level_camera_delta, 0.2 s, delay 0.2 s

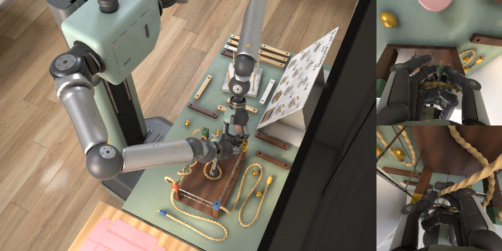R 82 1351 729, 41 78 47, -89 23 40, 3, tips 0 -12 146, 23 1 142, 0 9 146, -23 -21 97. L 95 1360 760, -8 87 -49, 92 -13 -38, 12, tips 0 18 145, 23 -24 146, 0 -12 146, -23 22 98. Base. Camera 1442, -5 85 52, 100 6 0

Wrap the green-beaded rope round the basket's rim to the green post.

R500500500500500500509t500496499i500513504m500507500r500500501 L500500500500500500488t500493498i500500500m500507498r500500501 B500500500
